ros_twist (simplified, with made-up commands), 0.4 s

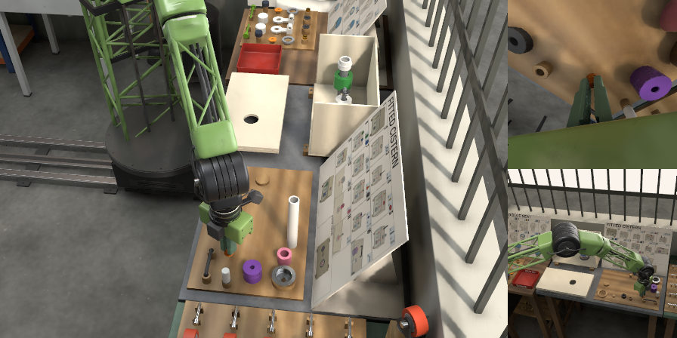R 1058 -320 816, 0 0 -100, 95 30 0, 8. Base. Camera 1702 -682 1819, -58 39 -71, 58 82 -2

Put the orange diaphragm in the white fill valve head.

twist: {linear: {x: -0.002, y: 0.005, z: 0.148}, angular: {x: 0.00, y: 0.00, z: 0.00}}
gripper: {position: 0.000}
cmd_vel: {linear: {x: 0.000, y: 0.000}, angular: {z: 0.000}}
